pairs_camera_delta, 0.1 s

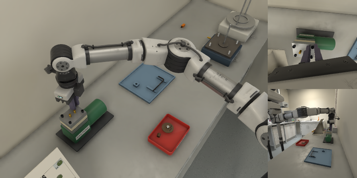R -216 56 907, -1 66 75, 34 -70 63, 14. Base. Camera 866, 3 -66 -75

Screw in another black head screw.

position x=+0 y=+0 z=-1 rotation rx=+0.0 ry=+0.2 rz=+0.2 grip=-14 | base forward=+0 left=+0 turn_left=+0.0
